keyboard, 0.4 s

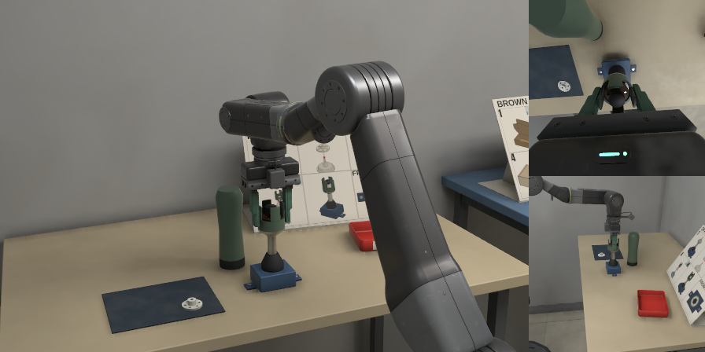R -1 496 1319, 0 100 0, 94 0 33, 56. Base. Camera 645, -1 29 96, 100 3 0

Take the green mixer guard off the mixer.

> x11
